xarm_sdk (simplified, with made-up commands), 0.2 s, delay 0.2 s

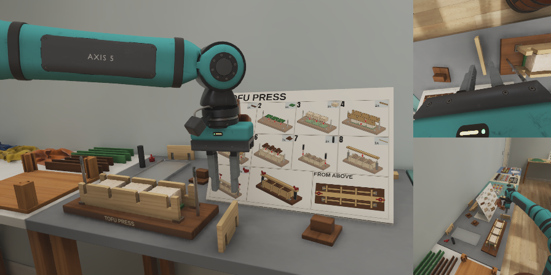R 573 -433 964, 0 0 -100, -33 94 0, 28. Base. Camera 126 -773 1185, 75 63 -22, 63 -77 -7
arm.set_servo_cartesian([573.2, -432.8, 963.8, 179.7, -0.1, -160.8])
arm.set_gripper_position(217)
base.move(0.0, 0.0, 0.0)

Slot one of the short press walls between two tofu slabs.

arm.set_servo_cartesian([573.3, -435.8, 938.9, 179.8, 0.1, -161.8])
base.move(0.0, -0.1, 0.0)
